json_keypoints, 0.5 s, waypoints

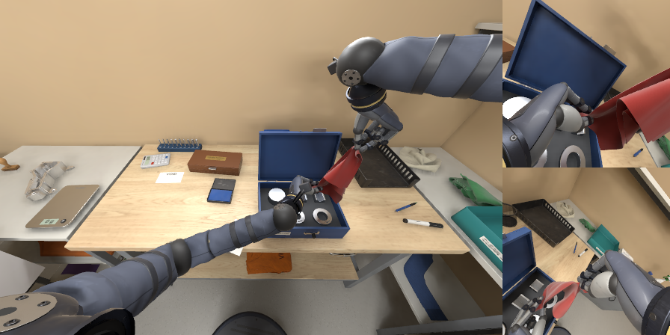R 539 -210 1276, 0 0 -100, 30 -95 0, 0, tips 15 42 124, 24 49 125, 4 48 125, -10 43 56, -22 42 51. L 561 -156 1075, 42 -85 -32, -90 -44 -1, 0, tips 13 -36 125, 22 -46 124, 6 -48 126, -10 -43 56, -22 -42 51. Base. Head 10 43. Camera 132 14 1540, 72 12 -69, 17 -99 0
{"right": {"points": [539.4, -209.8, 1395.9, 536.4, -200.2, 1275.9, 542.4, -219.3, 1275.9], "thumb": [15.2, 42.5, 124.1], "index": [24.5, 48.9, 125.3], "middle": [4.0, 48.1, 124.6], "ring": [-10.0, 43.2, 56.0], "little": [-21.9, 41.7, 50.8]}, "left": {"points": [511.1, -54.3, 1114.2, 552.3, -160.6, 1075.4, 570.2, -151.8, 1075.5], "thumb": [13.0, -35.5, 125.4], "index": [22.4, -46.2, 124.2], "middle": [6.1, -47.9, 125.7], "ring": [-10.0, -42.7, 55.6], "little": [-21.8, -41.8, 51.0]}, "base": [0.0, 0.0, 0.000], "head": [0.171, 0.758]}

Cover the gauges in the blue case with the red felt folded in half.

{"right": {"points": [509.9, -228.3, 1366.5, 502.0, -222.1, 1246.5, 517.8, -235.1, 1246.6], "thumb": [17.7, 67.5, 112.4], "index": [19.7, 36.2, 119.7], "middle": [5.1, 37.3, 118.1], "ring": [-9.8, 43.5, 55.6], "little": [-21.4, 41.3, 51.4]}, "left": {"points": [482.4, -14.0, 1174.3, 502.2, -98.8, 1091.2, 521.4, -93.5, 1092.8], "thumb": [18.6, -66.7, 111.9], "index": [19.6, -34.7, 118.9], "middle": [4.6, -34.5, 117.5], "ring": [-10.6, -42.1, 55.9], "little": [-21.3, -41.3, 51.5]}}
